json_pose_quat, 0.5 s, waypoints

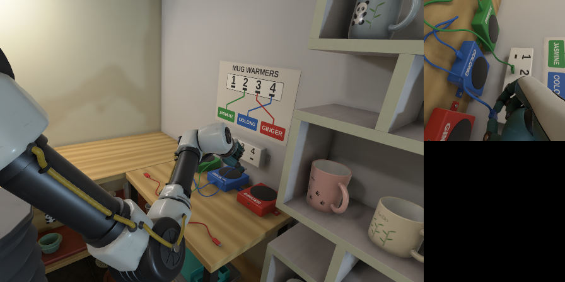R 577 -476 117, 27 -66 -70, 92 40 -2, 4, tips 19 34 106, 18 60 108, 6 45 62, -10 43 56, -22 42 51. Base. Camera -142 -464 472, 93 12 -35, 16 -98 8
{"arm": {"position": [0.577, -0.476, 0.117], "rotation": [0.319, 0.502, 0.774, -0.219], "gripper": 0.004, "thumb": [0.019, 0.034, 0.106], "index": [0.018, 0.060, 0.108], "middle": [0.006, 0.045, 0.062], "ring": [-0.010, 0.043, 0.056], "little": [-0.022, 0.042, 0.051]}, "base": [0.000, 0.000, 0.000]}

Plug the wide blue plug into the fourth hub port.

{"arm": {"position": [0.611, -0.474, 0.125], "rotation": [0.355, 0.349, 0.854, -0.153], "gripper": 0.000, "thumb": [0.020, 0.052, 0.095], "index": [0.022, 0.043, 0.097], "ring": [-0.011, 0.043, 0.056], "little": [-0.021, 0.042, 0.051]}}
